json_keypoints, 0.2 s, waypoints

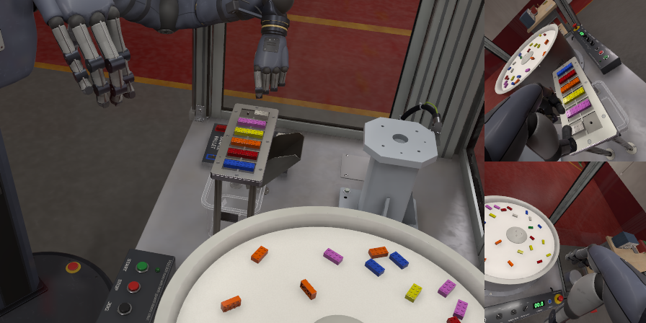R 610 -11 1381, 0 0 -100, 100 0 0, 96, tips 15 -12 123, 21 106 124, 4 106 125, -13 107 122, -28 104 102. L 377 523 1027, 4 -6 -100, -65 76 -7, 10, tips 17 -29 106, 17 -65 108, 6 -44 74, -10 -40 66, -22 -39 60. Base. Camera 1146 -297 1721, -55 56 -62, 68 73 6
{"right": {"points": [610.4, -10.6, 1501.1, 552.5, -10.6, 1381.1, 668.5, -10.6, 1381.1], "thumb": [14.9, -12.0, 123.1], "index": [21.1, 105.6, 124.2], "middle": [3.9, 106.3, 125.3], "ring": [-12.5, 106.7, 121.6], "little": [-28.1, 104.3, 102.2]}, "left": {"points": [372.4, 530.3, 1147.1, 367.4, 534.5, 1026.3, 387.3, 511.6, 1028.5], "thumb": [17.1, -29.1, 106.1], "index": [17.4, -65.4, 107.7], "middle": [6.4, -43.7, 74.0], "ring": [-9.7, -40.0, 65.9], "little": [-21.6, -39.0, 59.8]}, "base": [0.0, 0.0, 0.000]}

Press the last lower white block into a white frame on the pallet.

{"right": {"points": [610.3, -10.7, 1501.4, 552.2, -10.7, 1381.4, 668.2, -10.7, 1381.3]}, "left": {"points": [374.3, 527.9, 1124.2, 370.7, 532.4, 1003.4, 389.0, 508.3, 1005.8], "thumb": [17.2, -29.1, 106.1], "index": [17.2, -65.1, 107.7], "middle": [6.4, -43.7, 74.5], "ring": [-9.7, -40.2, 65.5], "little": [-21.2, -39.1, 59.4]}}
